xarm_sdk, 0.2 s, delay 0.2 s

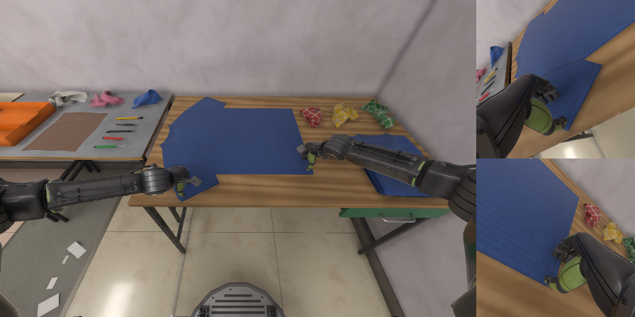R 598 -287 818, 0 0 -100, 100 -1 0, 40, tips 15 19 124, 21 74 125, 4 75 125, -12 75 122, -28 77 109. L 480 202 813, 0 1 -100, -100 1 0, 40, tips 15 -19 124, 21 -74 125, 4 -74 125, -12 -75 122, -27 -77 109. Base. Head 0 48. Camera 102 0 1400, 67 0 -75, 0 -100 0
right.set_servo_cartesian([598.4, -287.3, 818.1, 179.8, -0.1, 89.5])
right.set_gripper_position(354)
right.move_thumb(14.6, 19.3, 124.3)
right.move_index(21.0, 73.8, 125.0)
right.move_middle(4.1, 74.8, 124.9)
right.move_ring(-12.4, 75.1, 121.8)
right.move_little(-27.6, 77.0, 109.1)
left.set_servo_cartesian([479.5, 202.0, 812.6, -179.9, 0.5, -90.5])
left.set_gripper_position(354)
left.move_thumb(14.8, -19.3, 124.0)
left.move_index(21.0, -74.3, 125.3)
left.move_middle(4.1, -74.3, 125.2)
left.move_ring(-12.4, -74.7, 121.7)
left.move_little(-27.4, -76.8, 109.1)
base.move(0.0, 0.0, 0.0)
head.move(0.0, 48.1)

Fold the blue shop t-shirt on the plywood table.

right.set_servo_cartesian([598.8, -287.5, 798.6, 179.8, -0.1, 89.5])
right.set_gripper_position(357)
right.move_thumb(14.6, 19.0, 124.4)
right.move_index(20.9, 74.0, 125.0)
right.move_middle(4.0, 74.3, 124.3)
right.move_ring(-12.5, 75.0, 121.8)
right.move_little(-27.3, 77.3, 109.1)
left.set_servo_cartesian([479.7, 202.7, 793.0, -179.8, 0.5, -90.5])
left.move_thumb(14.6, -19.2, 123.9)
left.move_index(20.9, -74.0, 125.0)
left.move_middle(4.1, -74.1, 125.0)
left.move_ring(-12.5, -74.6, 121.7)
left.move_little(-27.3, -77.3, 109.1)
base.move(-0.1, -0.1, 0.0)
head.move(0.1, 48.0)
